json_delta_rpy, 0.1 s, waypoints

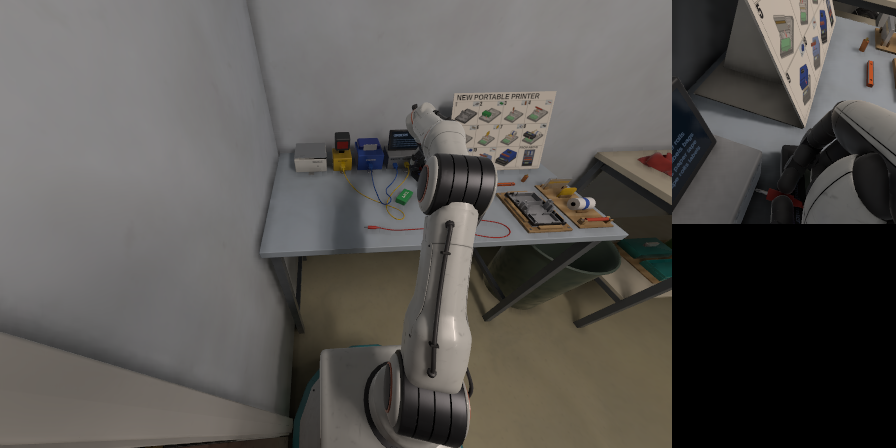R 824 -246 24, 39 15 -91, -1 -99 -17, 0, tips 24 52 155, 26 78 157, 9 63 92, -14 60 82, -31 58 74. Base. Camera 22 151 562, 68 -4 -73, -5 -100 0

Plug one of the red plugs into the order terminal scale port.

{"arm": {"position": {"x": 10.8, "y": -0.7, "z": 0.5}, "thumb": {"thumb_x": 0.3, "thumb_y": 4.1, "thumb_z": -2.1}, "index": {"index_x": 0.7, "index_y": -5.2, "index_z": -3.0}, "middle": {"middle_x": 0.0, "middle_y": 0.0, "middle_z": 0.2}, "ring": {"ring_x": -0.1, "ring_y": 0.0, "ring_z": 0.1}, "little": {"little_x": 0.7, "little_y": 0.1, "little_z": -0.1}}, "base": {"forward": 0.4, "left": -0.1, "turn_left": 0.0}}
